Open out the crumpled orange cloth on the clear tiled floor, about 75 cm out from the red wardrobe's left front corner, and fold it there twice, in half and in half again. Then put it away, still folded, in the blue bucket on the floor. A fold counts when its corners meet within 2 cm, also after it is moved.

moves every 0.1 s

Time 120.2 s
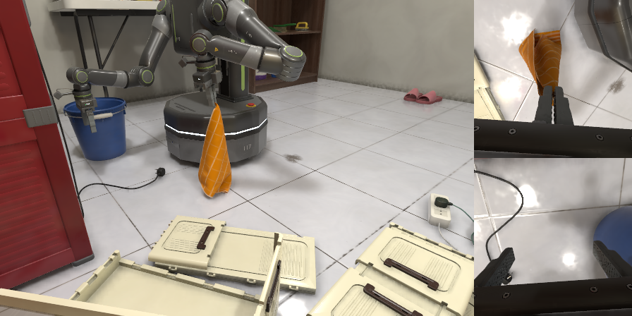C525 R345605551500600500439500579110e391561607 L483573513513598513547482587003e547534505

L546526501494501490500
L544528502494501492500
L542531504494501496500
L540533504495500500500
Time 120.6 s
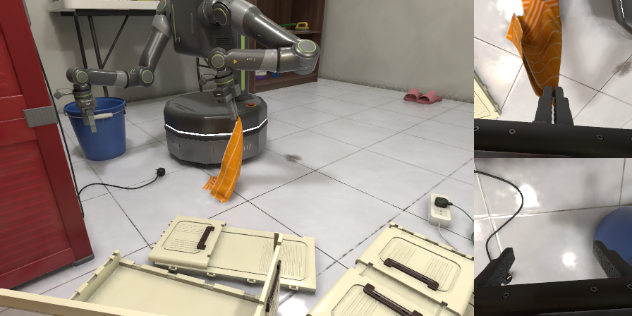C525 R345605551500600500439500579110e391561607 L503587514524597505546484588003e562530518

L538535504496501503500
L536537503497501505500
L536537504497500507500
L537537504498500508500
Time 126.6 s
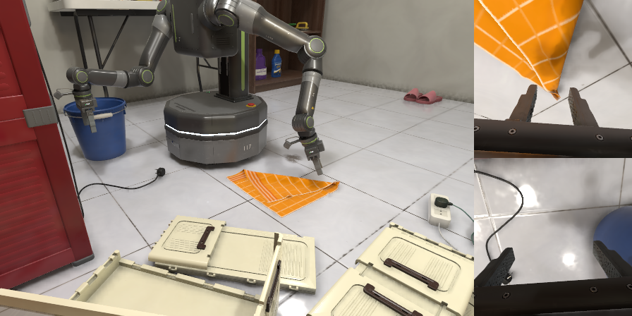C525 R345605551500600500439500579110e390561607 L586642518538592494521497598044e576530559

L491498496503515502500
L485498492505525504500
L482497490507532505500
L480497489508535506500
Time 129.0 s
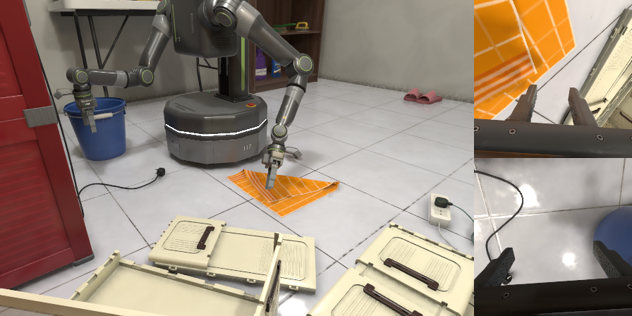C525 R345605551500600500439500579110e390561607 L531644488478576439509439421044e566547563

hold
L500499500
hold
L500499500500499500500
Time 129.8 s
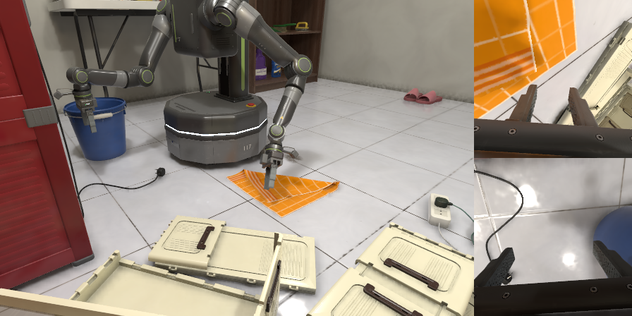C525 R345605551500600500439500579110e390561607 L530644488484576436527441424044e565548564

L500500500505467512500
L501500501505466511500
L500500501505466511500
L500500501505466512500
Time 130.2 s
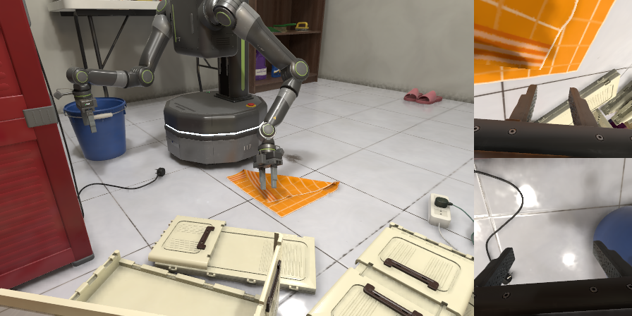C525 R345605551500600500439500579110e390561607 L530645488503579439571455445044e562552564

L500500501505466512500
L500499500505466512500
L500499500505466512500
L500500500505466511500
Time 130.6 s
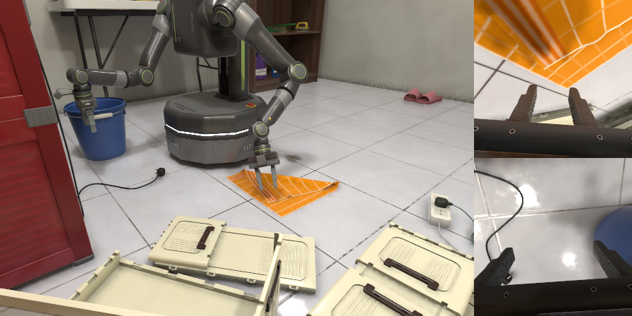C525 R345605551500600500439500579110e390561607 L531645489515585449594472481044e560554560

L500500500505466511500
L501500501505466512500
L501500501505466512500
L500500500505466512500
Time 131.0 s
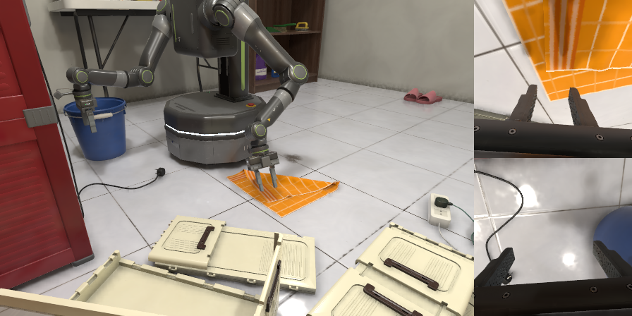C525 R345605551500600500439500579110e390561607 L531645489522592469593491536044e559553551

L500500500506466512500
L500500501506466512500
L500499501505466512500
L500499501505466512500
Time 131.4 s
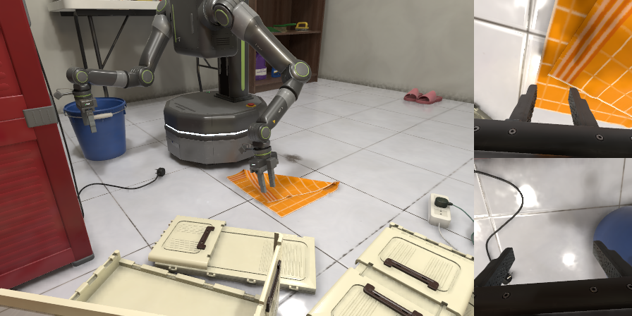C525 R345605551500600500439500579110e391561607 L531646489517597485568500573044e560550543

L500500501505466511500
L500500501505468511500
L500499500504475509500
L501499500503482506500
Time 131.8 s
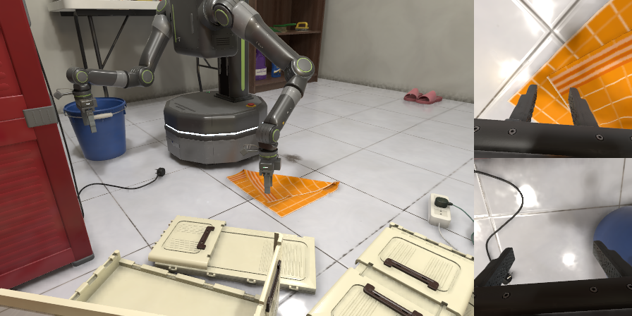C525 R345605551500600500439500579110e391561607 L531646489503600499521501598044e561546538

L500499500501490504500
hold
hold
hold
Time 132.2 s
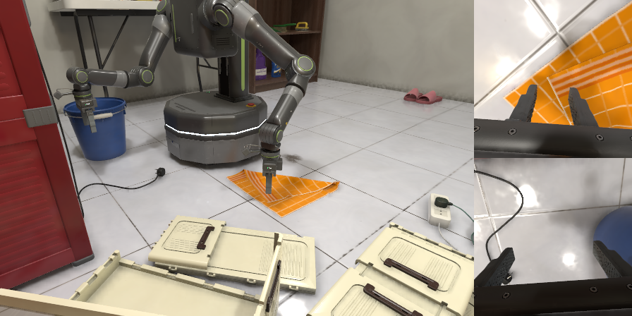C525 R345605551500600500439500579110e391561607 L531646489500600500512500599044e562545538

L500509501500501499500
L499519502
L499524501500501500500
L500523500
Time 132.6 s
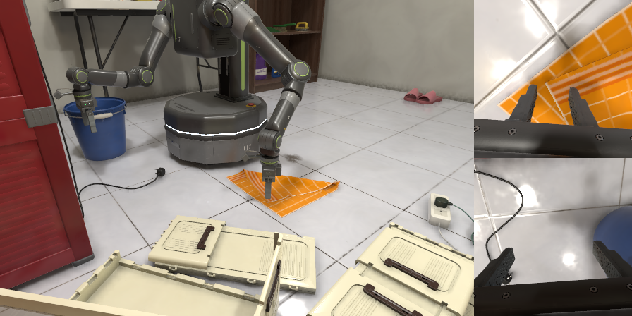C525 R345605551500600500439500579110e391561607 L531653490500600500513500599044e557551539

L500518501
L499512501
hold
L500501500
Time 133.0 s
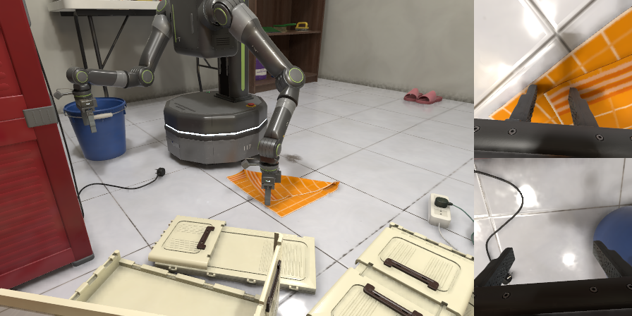C525 R345605551500600500439500579110e391561607 L530659490500600500513500599044e553555539

hold
hold
L500500500500500500490
L500500500500500500490
L500500500500500500490
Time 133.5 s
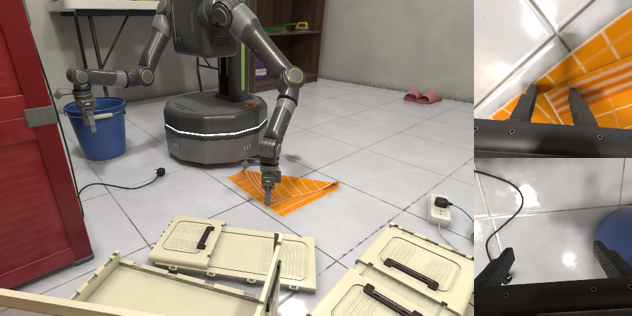C525 R345605551500600500439500579110e391561607 L530659490500600501513499599044e553555539

hold
hold
L500500500499500500490
L500500500499500500490
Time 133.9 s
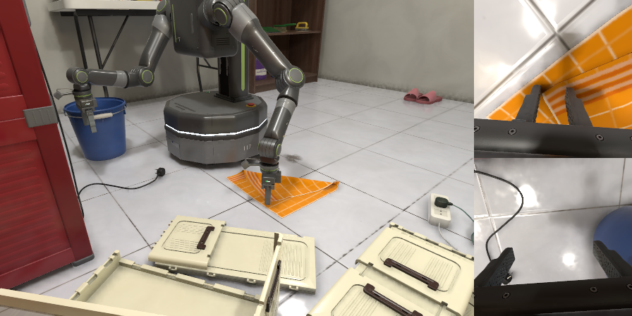C525 R345605551500600500439500579110e391561607 L530659490500600500513500599034e553555539

L500500500499500500490
hold
L500500499500500500490
L500500500500500500490
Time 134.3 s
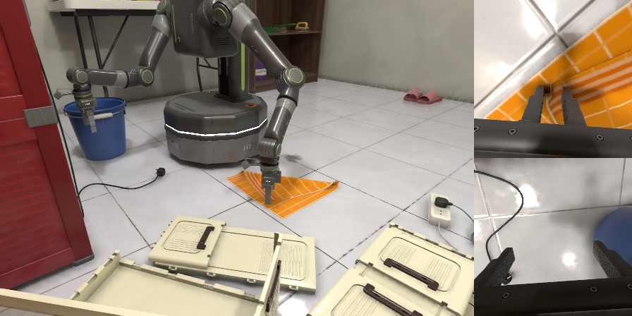C525 R345605551500600500439500579110e391561607 L530659490501600501514499599024e553555539

L500500500499500500490
L500499500
hold
L500499500500500500492
L500499500500500500493
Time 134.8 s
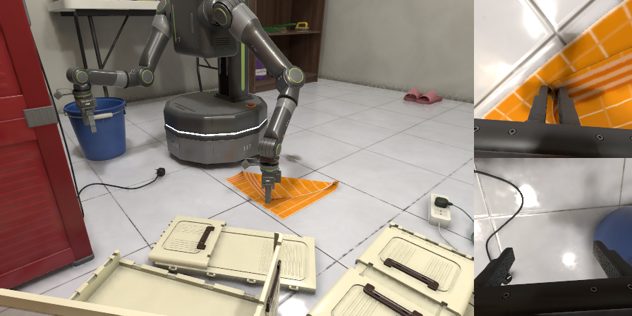C525 R345605551500600500439500579110e391561607 L531659490501600500513500599014e553555539

L500499499500500500493
L500499500500500500493
L500499500500500500495
hold
hold
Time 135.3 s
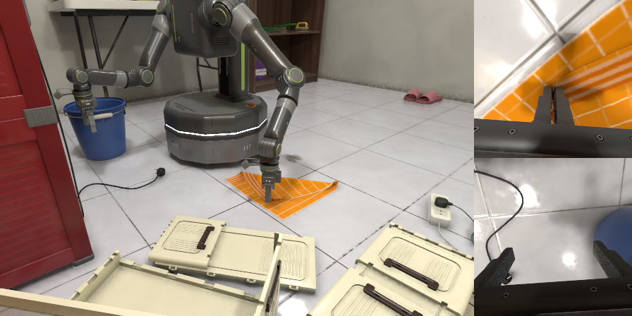C525 R345605551500600500439500579110e391561607 L531659490501600500513499599004e553555539

L501488503
L502476507
L503466510499501500500
L503460512
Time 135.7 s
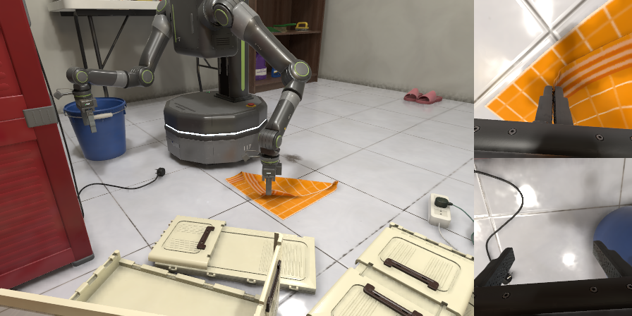C525 R345605551500600500439500579110e391561607 L531650492501600500514500599002e560548540

L504459516499502500500
L505461520500502499500
L507463524500503498500
L508466527500504497500
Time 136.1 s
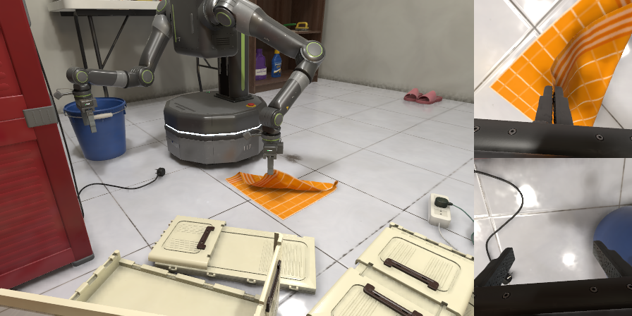C525 R345605551500600500439500579110e390561607 L534632501503600499517501599002e572531541

L508470531501505497500
L509473534502505496500
L510477536503505495500
L511481538504505495500
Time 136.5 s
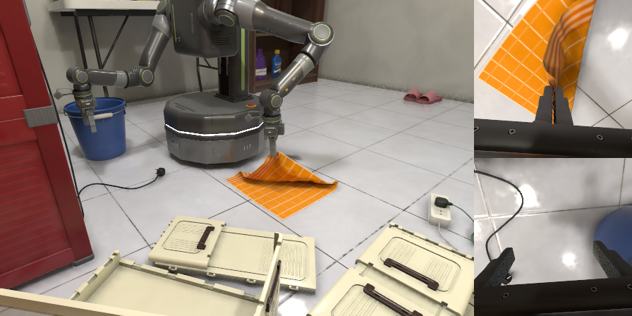C525 R345605551500600500439500579110e390561607 L537622513508600500523498597002e578517544

L511486540505504495500
L511490542506504494500
L511494542507503494500
L512497542507502494500
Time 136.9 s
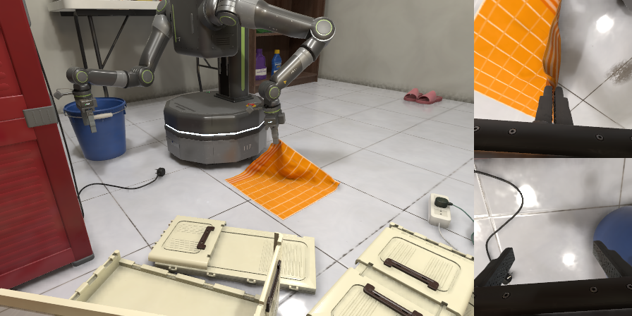C525 R345605551500600500439500579110e390561607 L542616533518598509529487595002e581514555

L511502542508502494500
L511506542510502494500
L511511541510502495500
L511515540510502497500
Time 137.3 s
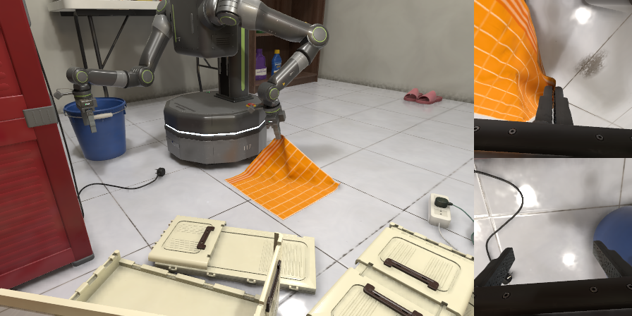C525 R345605551500600500439500579110e390561607 L547618549525595519530474592002e580521573

L510518539509501499500
L510522537508501500500
L509526533506502502500
L508529530504502505500
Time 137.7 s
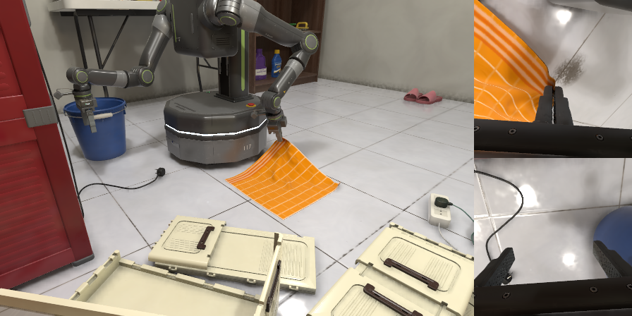C525 R345605551500600500439500579110e390561607 L551628568526591531532461586002e574528588

L507530526501502506500
L506530522498502507500
L505530517494502508500
L504530514491501509500
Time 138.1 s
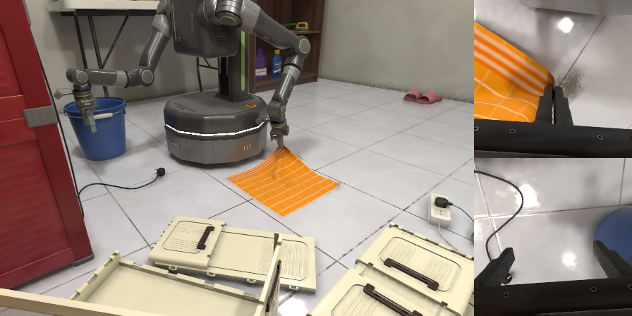C525 R345605551500600500439500579110e390561607 L554642578517594528539467586002e568531598

L503530512489500509500
L503530510486500508500
L502527508485500507500
L501522506486500506500
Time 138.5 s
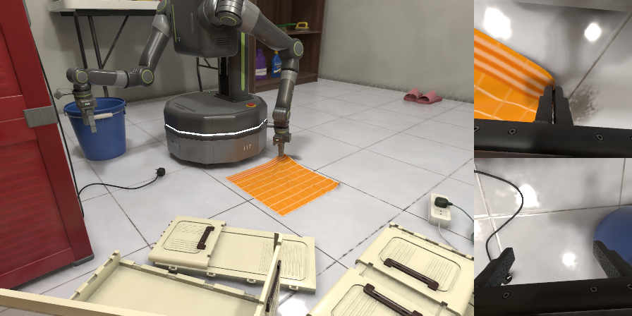C525 R345605551500600500439500579110e390561607 L555655583505599510541489590002e562534606

L500512503492500503500
L500503501497500501500
hold
hold
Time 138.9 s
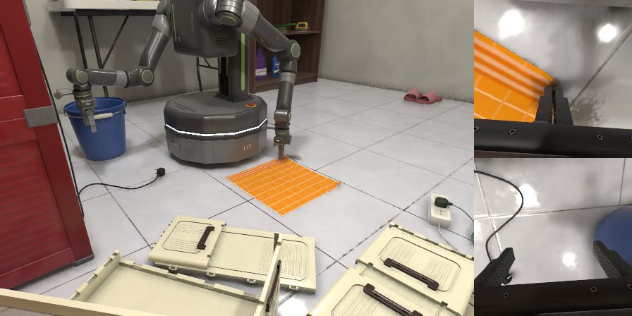C525 R345605551500600500439500579110e390560607 L556658583502600502541497591002e560536607

hold
L500500500500500500540
L500500500500500500540
L500500499500500500540
L500499499500500500540
L500499500
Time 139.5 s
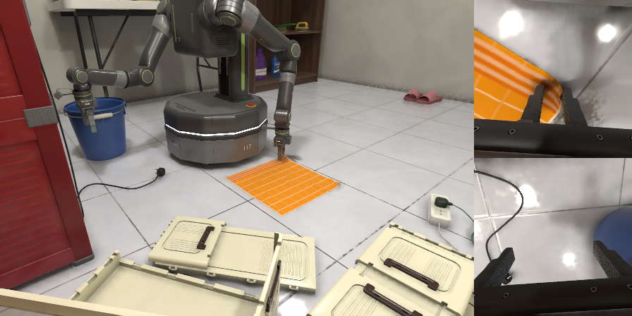C525 R345605551500600500439500579110e390561607 L556658583502600503541497591025e560536607

hold
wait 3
L500500500
L500499499
L501491494504500499500
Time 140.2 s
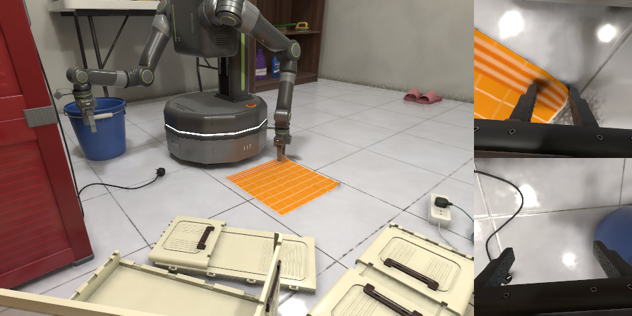C525 R345605551500600500439500579110e390561607 L556658583503600504541496591044e560536607

L503482488509499497500
L505472478512497496500
L507466467512494495500
L509472457506488495500
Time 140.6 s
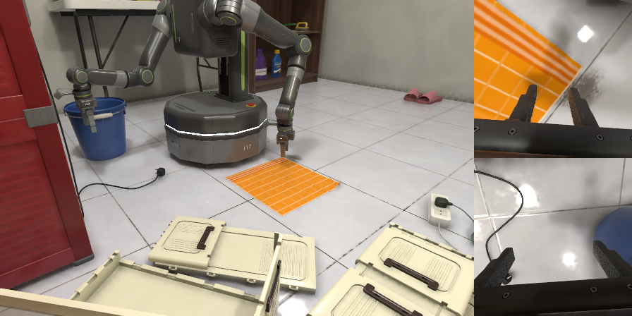C525 R345605551500600500439500579110e390560607 L558647574508598519536480591044e570530596

L510481450499482496500
L511488446493478498500
L512492444490476500500
L512496444489475502500
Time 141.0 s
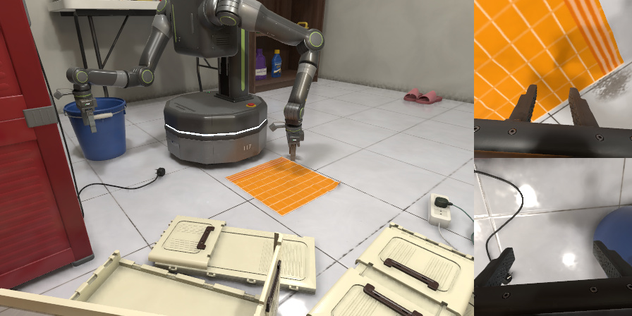C525 R345605551500600500439500579110e390561607 L563641548504599512501488599044e578525576

L512498444489475502500
L512499444491476502500
L511501444494478501500
L512503444496480500500
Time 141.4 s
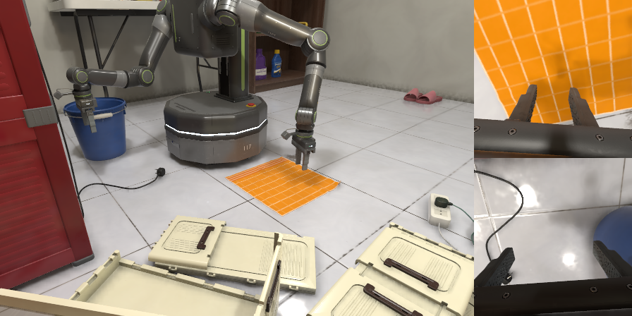C525 R345605551500600500439500579110e390561607 L568641523500600502466498594044e579523560

L512504445497481500500
L512505447498483500500
L510505451499485500500
L508503462500488499500
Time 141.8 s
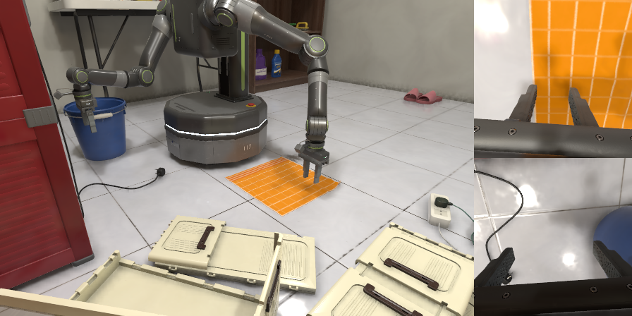C525 R345605551500600500439500579110e390561607 L573644500500600500443500582044e574529545

L505501474500492499500
L503500488499496500500
L501500497
hold
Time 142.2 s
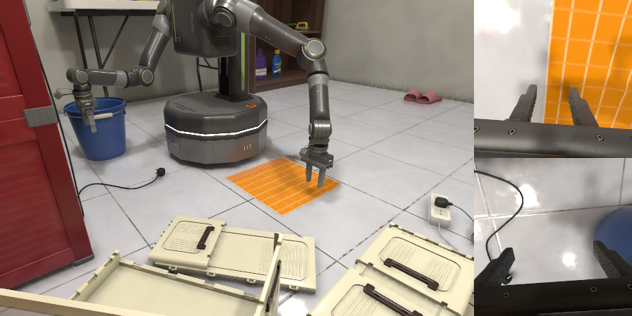C525 R345605551500600500439500579110e390561607 L574644496500600500439500579044e572532541

L500499500500500500500
L500499500
hold
L500501500
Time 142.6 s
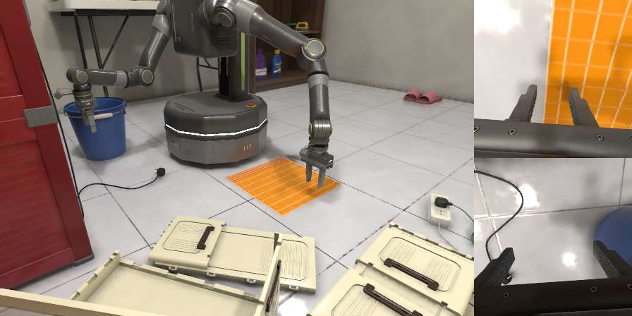C525 R345605551500600500439500579110e390561607 L574644495500600500439500579044e572532541

L500511499
L500522499
L500529500
L500529500
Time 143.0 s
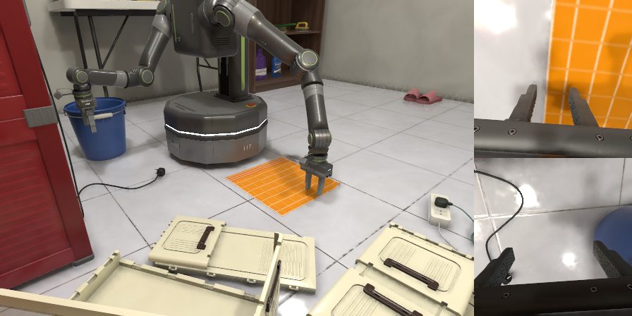C525 R345605551500600500439500579110e390561607 L574654495499600500439500579044e566541540

L500522500500500499500
L500514500
L500506500
hold
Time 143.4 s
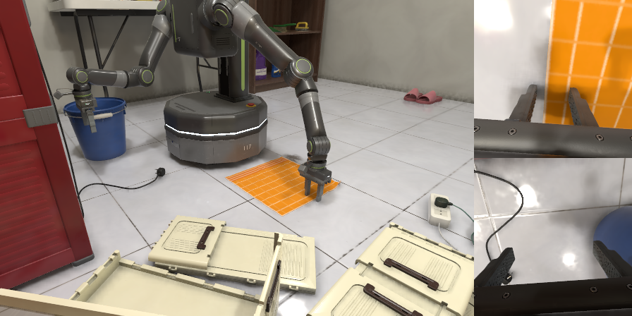C525 R345605551500600500439500579110e390561607 L574659495500600500439500579044e560548538

hold
hold
L500502501499500500460
L500502501499500500460
L500502501500500499460
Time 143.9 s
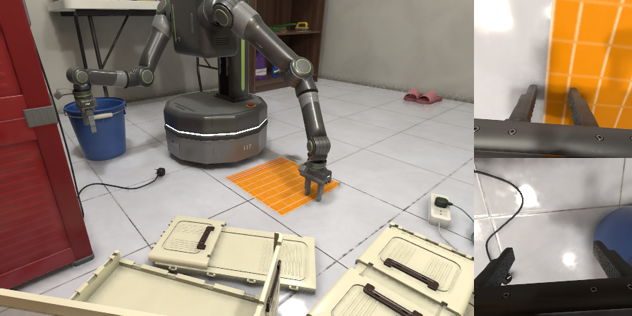C525 R345605551500600500439500579110e390561607 L574659495500600500439500579042e560548538

hold
L500502499499500499466
hold
L500502499499500500500
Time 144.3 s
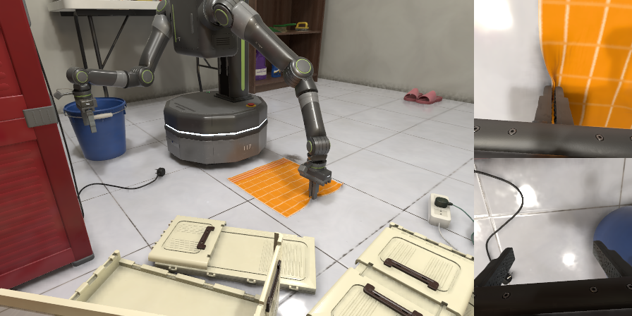C525 R345605551500600500439500579110e391561607 L574659495500600500439500579003e560548538

hold
hold
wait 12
L499501500
L499500500
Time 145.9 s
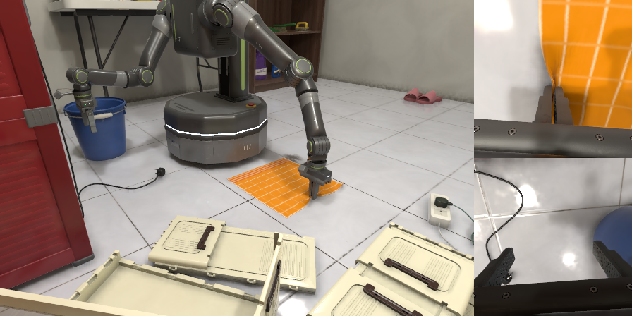C525 R345605551500600500439500579110e390561607 L574659495500600500439500579003e560548538

hold
hold
L504498495
L508496489
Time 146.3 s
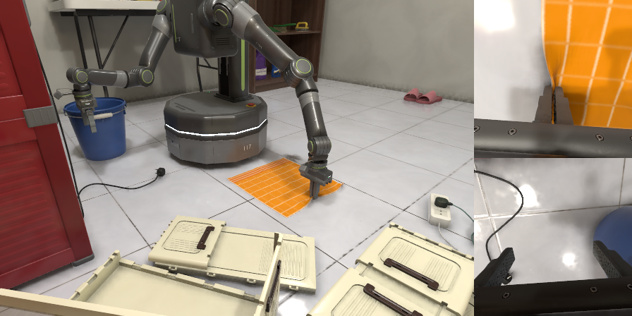C525 R345605551500600500439500579110e390561607 L576659494500600500439500579003e560548538

L510494486
L509494487499500500500
L505496492
hold
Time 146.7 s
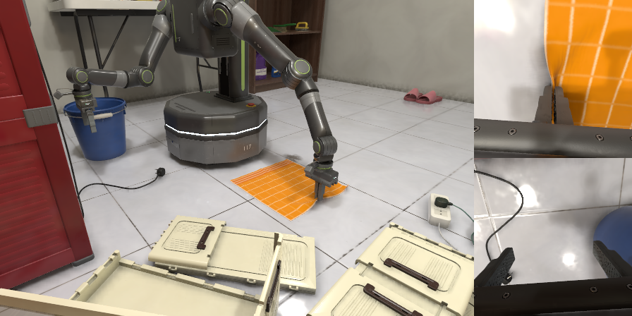C525 R345605551500600500439500579110e390561607 L578657489500600500439500579003e558548533

L501498500
hold
L500499500
hold
L500498500
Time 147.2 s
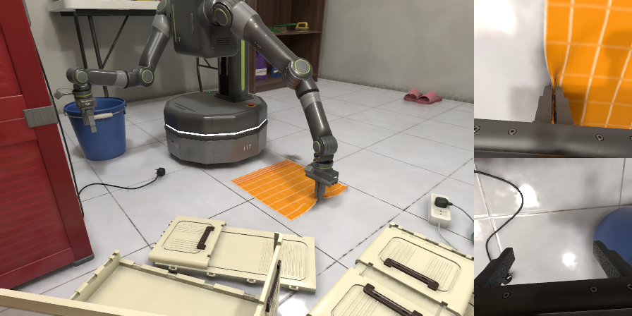C525 R345605551500600500439500579110e390561607 L579657489500600500439500579003e558548533

L498488502
L496477505
L494467510500500500500
L491462512
